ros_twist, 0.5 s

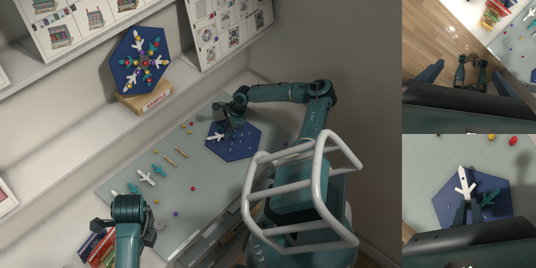R 335 -573 61, 24 13 -96, 50 -86 0, 12. L 401 115 388, 0 0 -100, 0 -100 0, 110. Base. Camera 139 481 1354, 18 -61 -77, -96 -27 -1

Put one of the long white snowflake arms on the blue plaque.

right_twist: {linear: {x: -0.005, y: -0.006, z: -0.012}, angular: {x: -0.01, y: 0.00, z: 0.03}}
right_gripper: {position: 0.000}
left_twist: {linear: {x: 0.000, y: 0.000, z: 0.000}, angular: {x: 0.00, y: 0.00, z: 0.00}}
left_gripper: {position: 0.110}
cmd_vel: {linear: {x: 0.000, y: 0.000}, angular: {z: 0.000}}
